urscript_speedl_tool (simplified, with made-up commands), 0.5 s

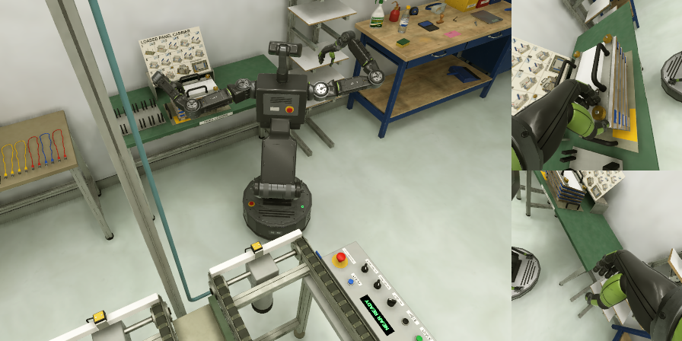R 418 1270 2100, 0 100 2, -87 -1 50, 46, tips 15 16 124, 21 78 125, 4 78 125, -13 78 122, -28 80 109. L -506 1421 1971, 1 100 1, -59 1 -81, 42, tips 19 -19 124, 22 -76 125, 4 -76 125, -13 -73 121, -28 -76 109. Base. Camera 2442, -1 73 68, 100 1 0

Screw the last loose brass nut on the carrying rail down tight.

right: speedl(in_tool([0.000, 0.001, 0.000, 0.00, 0.00, 0.00]), a=5)
right: rq_move(131)
right: set_thumb([0.000, 0.000, 0.000])
right: set_index([0.000, 0.000, 0.000])
right: set_middle([0.000, 0.000, 0.000])
right: set_ring([0.000, 0.000, 0.000])
right: set_little([0.000, 0.000, 0.000])
left: speedl(in_tool([0.000, 0.001, 0.001, -0.01, 0.00, -0.41]), a=5)
left: rq_move(139)
left: set_thumb([-0.002, -0.006, 0.002])
left: set_index([0.000, 0.000, 0.000])
left: set_middle([0.000, 0.000, 0.000])
left: set_ring([0.000, 0.000, 0.000])
left: set_little([0.000, 0.000, 0.000])
set_base([0.000, 0.000, 0.000])
